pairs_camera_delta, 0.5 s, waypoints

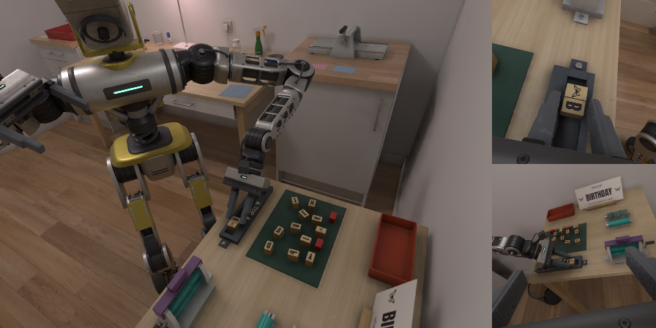R -344 -75 519, 89 44 9, -30 73 -61, 110. L -25 138 734, -28 96 1, -87 -25 42, 31. Base. Camera 605, -8 -77 -64

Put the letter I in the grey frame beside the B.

L: position x=+10 y=-19 z=-23 rotation rx=+0.5 ry=-0.9 rz=+0.9 grip=-3 | base forward=+0 left=+0 turn_left=+0.0
